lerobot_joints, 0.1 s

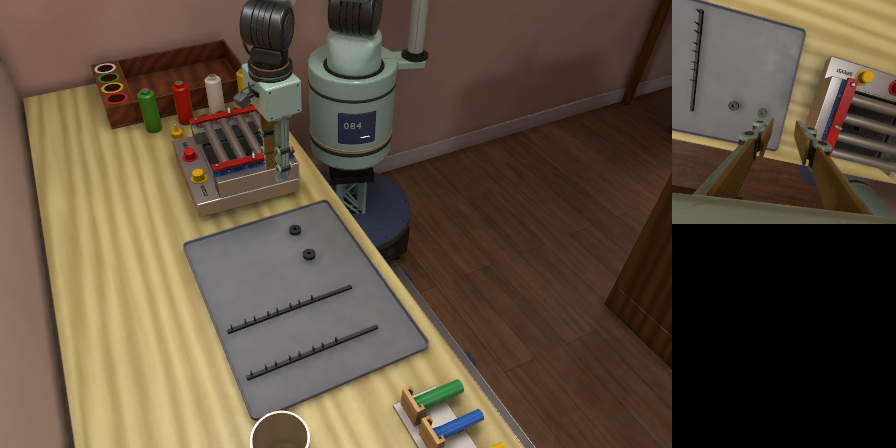R joints 23 26 115 -2 40 43, 628 -264 173, -2 -1 -100, -91 -42 2, 43. Torso joints 34. Base. Camera 1701 -249 980, -73 8 -68, 11 99 0
{"j1.pos": 23.3, "j2.pos": 25.9, "j3.pos": 114.8, "j4.pos": -1.7, "j5.pos": 39.8, "j6.pos": 43.5, "grip.pos": 25, "t1.pos": 33.8, "forward.pos": 0.0, "left.pos": 0.0, "turn_left.pos": 0.0}

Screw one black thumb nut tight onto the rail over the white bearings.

{"j1.pos": 20.8, "j2.pos": 29.3, "j3.pos": 113.5, "j4.pos": -0.5, "j5.pos": 36.9, "j6.pos": 42.0, "grip.pos": 25, "t1.pos": 33.8, "forward.pos": 0.1, "left.pos": 0.1, "turn_left.pos": 0.0}
